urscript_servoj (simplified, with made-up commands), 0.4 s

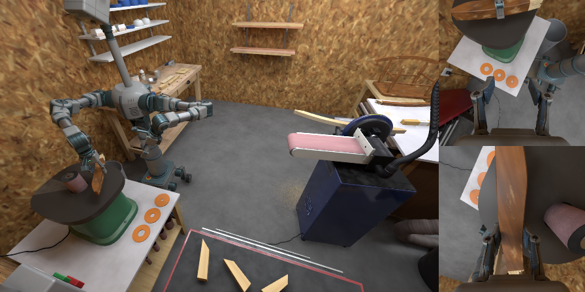R joints 111 -3 -111 61 -63 79 -154, 552 79 1026, 2 1 -100, 54 -84 0, 38. L joints 117 81 -100 114 -59 73 -39, 425 304 1102, 18 -55 -81, -95 -31 0, 66. Torso joints 357. Base. Camera 1051 857 1764, -74 -16 -66, -19 98 -2
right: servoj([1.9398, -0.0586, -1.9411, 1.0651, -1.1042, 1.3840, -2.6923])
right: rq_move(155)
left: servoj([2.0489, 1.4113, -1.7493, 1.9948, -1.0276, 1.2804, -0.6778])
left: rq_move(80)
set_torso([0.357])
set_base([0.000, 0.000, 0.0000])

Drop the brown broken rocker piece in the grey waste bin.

right: servoj([2.1415, 0.2090, -1.9789, 1.5559, -1.1199, 1.2475, -2.3545])
right: rq_move(255)
left: servoj([2.0484, 1.4121, -1.7498, 1.9956, -1.0281, 1.2802, -0.6781])
set_torso([0.358])
set_base([0.000, 0.000, 0.0003])
